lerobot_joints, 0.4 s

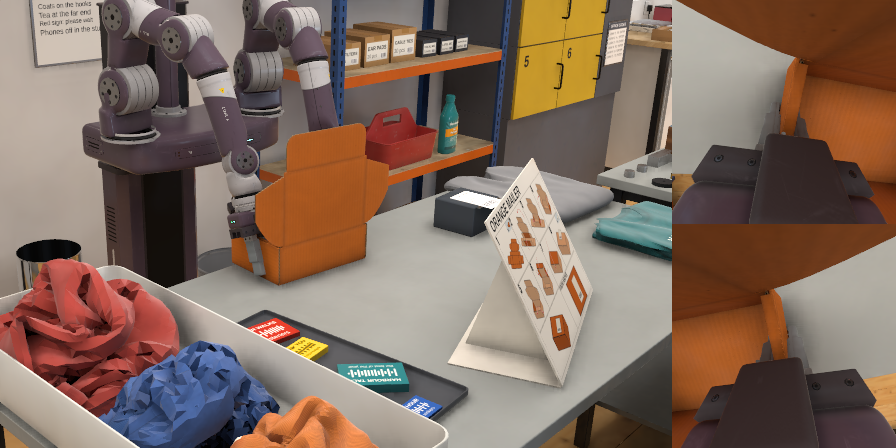R joints -10 6 83 68 -60 6 73, 451 -142 23, 35 -3 -93, -8 -100 0, 14. L joints -15 15 72 70 -43 5 54, 463 93 21, 34 -3 -94, -8 -100 0, 14. Torso joints 717. Base. Camera 1691 -1250 731, -64 68 -34, 72 69 3
{"right_j1.pos": -9.8, "right_j2.pos": 6.2, "right_j3.pos": 82.5, "right_j4.pos": 67.9, "right_j5.pos": -59.8, "right_j6.pos": 6.0, "right_j7.pos": 73.1, "right_grip.pos": 14, "left_j1.pos": -15.3, "left_j2.pos": 14.8, "left_j3.pos": 72.4, "left_j4.pos": 69.6, "left_j5.pos": -43.5, "left_j6.pos": 5.0, "left_j7.pos": 53.5, "left_grip.pos": 15, "t1.pos": 717.1, "forward.pos": 0.0, "left.pos": 0.0, "turn_left.pos": 0.0}

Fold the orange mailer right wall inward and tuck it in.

{"right_j1.pos": -9.5, "right_j2.pos": 6.7, "right_j3.pos": 82.6, "right_j4.pos": 67.4, "right_j5.pos": -60.0, "right_j6.pos": 5.8, "right_j7.pos": 73.1, "right_grip.pos": 9, "left_j1.pos": -15.5, "left_j2.pos": 15.1, "left_j3.pos": 72.8, "left_j4.pos": 68.6, "left_j5.pos": -43.7, "left_j6.pos": 5.2, "left_j7.pos": 53.7, "left_grip.pos": 13, "t1.pos": 717.2, "forward.pos": 9.9, "left.pos": -15.3, "turn_left.pos": 1.6}
